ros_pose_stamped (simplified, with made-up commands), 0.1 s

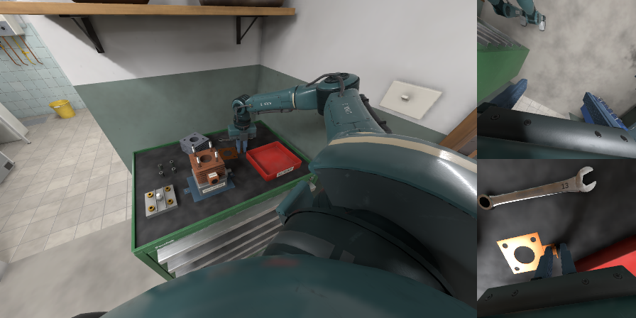R 473 -477 15, 0 0 -100, -57 -82 0, 16. L 351 416 275, 0 0 -100, 0 100 0, 110. Base. Head -46 42. Camera 88 -60 464, 52 -53 -67, -72 -70 0
right_pose: {position: {x: 0.4727, y: -0.4766, z: 0.0151}, orientation: {x: 0.954, y: -0.299, z: 0.003, w: 0.001}}
right_gripper: {position: 0.0159}
left_pose: {position: {x: 0.3512, y: 0.4156, z: 0.2746}, orientation: {x: 0.000, y: -1.000, z: 0.000, w: 0.000}}
left_gripper: {position: 0.1100}
base: {forward: 0.0000, left: 0.0000, turn_left: 0.000}
head: {pan: -0.800, tilt: 0.730}

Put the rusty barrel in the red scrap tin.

right_pose: {position: {x: 0.4727, y: -0.4759, z: 0.0346}, orientation: {x: 0.954, y: -0.299, z: 0.003, w: 0.001}}
base: {forward: -0.0002, left: -0.0001, turn_left: 0.000}
head: {pan: -0.798, tilt: 0.730}
